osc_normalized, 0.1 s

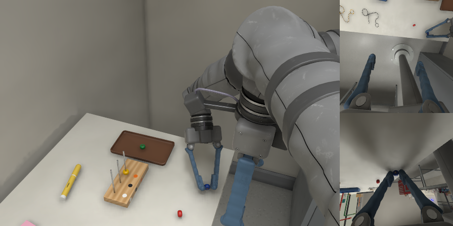R 444 -199 20, -12 70 -70, -99 -17 0, 16. L 414 38 305, 0 0 -100, -37 -93 0, 124. Camera 520 381 724, 4 -79 -62, -100 -5 0

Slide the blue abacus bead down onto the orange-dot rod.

[0.000, 0.000, 0.044, 0.000, 0.000, 0.000, 0.85, 0.000, 0.000, 0.000, 0.000, 0.000, 0.000, -1.00]
